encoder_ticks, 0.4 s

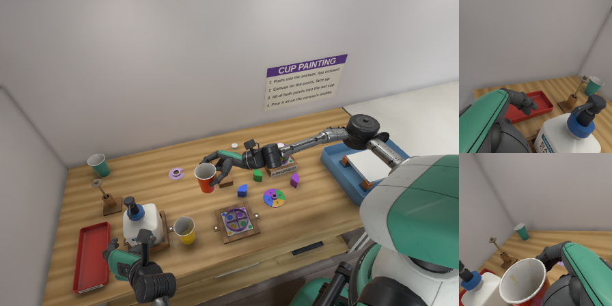R joints 101 33 -88 101 39 -41 127, 629 78 216, 23 84 -50, 97 -26 1, 53, tips 15 11 124, 23 80 125, 6 78 125, -10 43 55, -22 42 51. L joints 113 83 -99 109 53 -42 110, 630 365 189, 58 -50 -64, -66 -75 0, 88, tips 15 5 124, 23 -98 125, 7 -98 126, -10 -40 66, -22 -39 59. Torso joints 179. Base. Camera 220 387 848, 48 -49 -72, -73 -68 -3
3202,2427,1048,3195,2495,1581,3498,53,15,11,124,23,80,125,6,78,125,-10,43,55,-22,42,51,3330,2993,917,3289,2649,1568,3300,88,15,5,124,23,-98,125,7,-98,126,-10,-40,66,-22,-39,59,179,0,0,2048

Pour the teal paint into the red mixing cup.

3202,2427,1047,3195,2495,1582,3498,38,16,20,123,23,76,125,6,73,123,-11,44,55,-21,42,51,3380,2923,920,2996,3067,1629,2806,88,15,5,124,23,-98,125,7,-99,126,-10,-40,66,-22,-39,59,179,0,0,2048
